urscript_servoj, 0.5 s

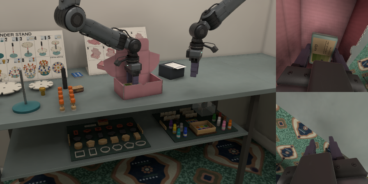R joints -24 63 -52 116 -17 -51 36, 86 -291 122, 0 0 -100, 77 -64 0, 40. L joints 2 12 -63 80 -20 -69 -2, 202 -3 49, 0 0 -100, -99 -10 0, 63. Torso joints 705. Base. Camera -996 374 522, 88 -30 -38, -32 -95 1
servoj([-0.4129, 1.0917, -0.9058, 2.0319, -0.2918, -0.8821, 0.6232]) # right
rq_move(146) # right
servoj([0.0307, 0.2129, -1.1008, 1.3994, -0.3497, -1.2067, -0.0325]) # left
rq_move(84) # left
set_torso([0.705])
set_base([0.000, 0.000, 0.0000])

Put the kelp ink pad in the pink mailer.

servoj([-0.4128, 1.0921, -0.9052, 2.0317, -0.2935, -0.8805, 0.6245]) # right
servoj([0.0663, 0.1792, -1.1480, 1.2596, -0.3020, -1.1087, -0.0464]) # left
rq_move(54) # left
